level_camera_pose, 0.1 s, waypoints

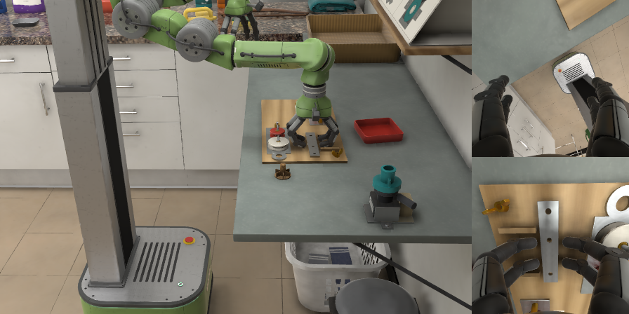R 186 719 1374, 0 100 0, -100 0 2, 35, tips 18 -26 130, 18 25 130, -18 25 131, -18 -25 130. L -4 559 1811, 0 100 -2, -57 -2 -82, 126, tips 18 74 147, 18 -74 147, -18 -74 147, -18 74 147. Base. Camera 726, -1 48 88, 100 3 0
R546680593500600500400500502035t500500500i500500500m500500500r500500500 L499640703500600498443498418126t500500500i500500500m500500500r500500500 B500500500

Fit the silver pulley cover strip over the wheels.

R546680593500600500400500503033t500502500i500498500m500497500r500502500 B501500500
